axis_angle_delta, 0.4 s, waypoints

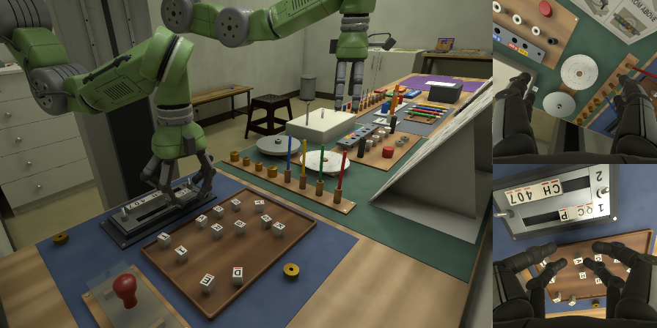R 402 -64 871, -1 0 -100, 6 100 0, 46, tips 18 -31 131, 18 31 130, -18 21 147, -18 -21 147. L 466 364 996, 0 0 -100, 57 -82 0, 126, tips 18 74 147, 18 -74 147, -18 -74 147, -18 74 147. Base. Camera 842 -270 1172, -69 57 -45, 65 76 -3

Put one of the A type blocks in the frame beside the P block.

right position: 2.4 -0.1 -1.3; rotation: 0.00 -0.02 1.00 17.9; gripper: 4.6; thumb: 0.0 0.0 -0.1; index: 0.0 0.0 0.0; middle: 0.0 0.0 0.0; ring: 0.0 0.0 0.0
left position: 0.0 0.0 0.0; rotation: -1.00 0.08 0.03 0.1
base: 0.0 0.0 0.0
